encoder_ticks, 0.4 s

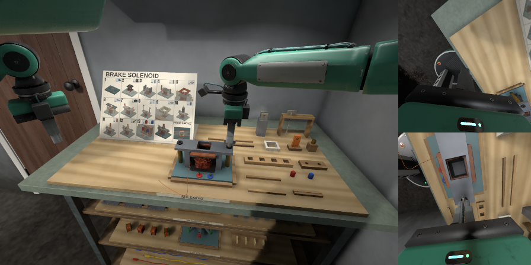R joints 17 54 -49 114 48 -82 -31, 415 -305 144, 0 0 -100, 98 -19 0, 4. L joints 13 39 -46 123 37 -99 95, 377 194 177, 1 0 -100, 64 -77 1, 0. Torso joints 945. Base. Camera -66 -195 448, 86 -2 -50, -3 -100 0
2246,2666,1488,3346,2590,1112,1692,4,2198,2495,1523,3450,2465,917,3131,0,945,0,0,2048

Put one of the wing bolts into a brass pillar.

2172,2624,1591,3343,2558,1073,2143,44,2199,2494,1523,3449,2466,916,3131,0,945,0,0,2048
